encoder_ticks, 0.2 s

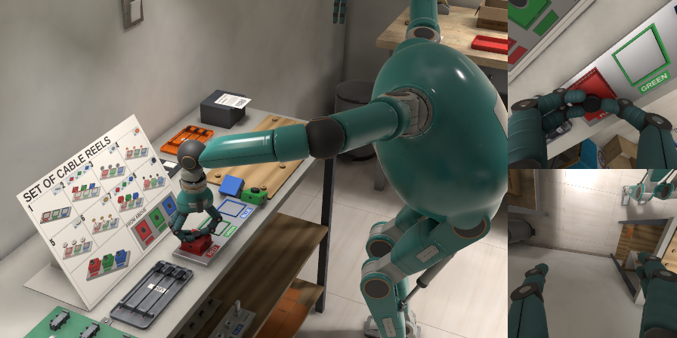R joints -61 99 115 97 110 -115 -75, 334 -508 275, 0 0 -100, 0 100 0, 126, tips 0 -75 146, 12 74 147, -12 74 147. L joints 112 94 -101 71 -70 75 -145, 523 556 40, 1 0 -100, -79 -61 -1, 17, tips 0 18 129, 12 -16 129, -12 -15 130. Torso joints 374. Base. Camera 58 1808 1058, 21 -82 -53, -97 -25 0
1357,3170,3360,3152,3301,738,1190,126,0,-75,146,12,74,147,-12,74,147,3322,3115,900,2857,1251,2903,400,17,0,18,129,12,-16,129,-12,-15,130,374,0,0,2048

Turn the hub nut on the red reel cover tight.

1356,3170,3357,3153,3301,740,1190,126,0,-75,146,12,74,147,-12,74,147,3321,3113,894,2855,1255,2899,171,19,0,20,129,12,-18,129,-12,-17,130,376,0,0,2048
